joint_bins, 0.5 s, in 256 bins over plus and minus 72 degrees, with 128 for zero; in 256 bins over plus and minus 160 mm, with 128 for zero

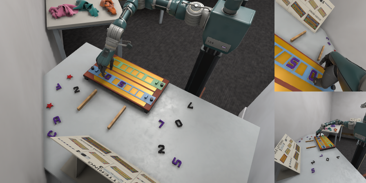R joints 71 89 -78 100 77 -47 18, 507 -454 61, 0 0 -100, 100 -3 1, 31, tips 15 15 125, 15 79 126, 6 43 74, -10 40 66, -22 39 60. Torso joints 704. Base. Camera 1104 32 886, -55 -26 -79, -50 86 6

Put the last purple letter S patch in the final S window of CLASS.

128 128 128 129 128 128 129 84 128 128 128 128 128 128 128 128 128 128 128 128 128 128 128 128 158 93 150
